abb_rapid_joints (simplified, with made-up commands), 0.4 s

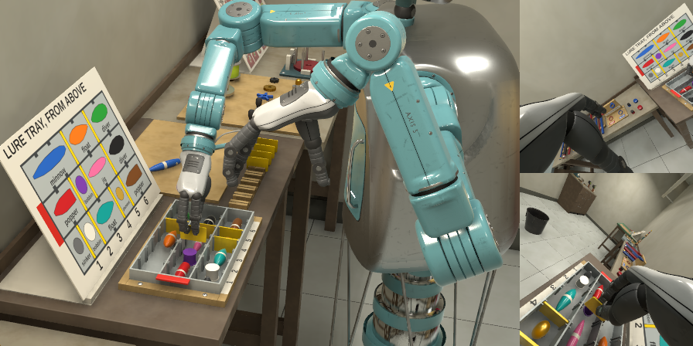R joints 95 17 -107 98 75 -31 10, 444 79 72, 2 8 -100, 21 97 8, 0, tips 15 40 124, 21 53 125, 4 53 125. L joints -4 77 75 118 95 -115 18, 309 475 389, 0 0 -100, -100 0 0, 96, tips 15 12 123, 21 -106 124, 4 -106 125. Torso joints 261. Base. Camera 352 1483 900, -2 -89 -45, -100 -1 5
T_ROB_R: MoveAbsJ [94.8,16.7,-107.3,98.2,75.5,-30.8,10.4], v10, fine, tool0;
T_ROB_R: g_MoveTo 0.0;
T_ROB_R: Set_thumb [15.4,40.1,123.7];
T_ROB_R: Set_index [21.3,53.1,124.8];
T_ROB_R: Set_middle [3.6,53.2,125.1];
T_ROB_L: MoveAbsJ [-4.1,77.4,75.3,118.4,94.5,-114.7,17.9], v10, fine, tool0;
T_ROB_L: g_MoveTo 96.0;
T_ROB_L: Set_thumb [15.1,12.0,123.1];
T_ROB_L: Set_index [21.2,-105.7,124.2];
T_ROB_L: Set_middle [4.1,-106.2,125.3];
Set_torso [260.6];
Set_base [0.0,0.0,0.0];

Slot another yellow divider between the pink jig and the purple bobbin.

T_ROB_R: MoveAbsJ [94.0,17.0,-107.5,98.4,73.9,-29.2,9.1], v20, fine, tool0;
T_ROB_R: g_MoveTo 0.2;
T_ROB_R: Set_thumb [16.4,49.2,120.6];
T_ROB_R: Set_index [20.3,48.0,122.4];
T_ROB_R: Set_middle [4.3,49.6,123.4];
Set_base [0.1,-0.2,0.0];
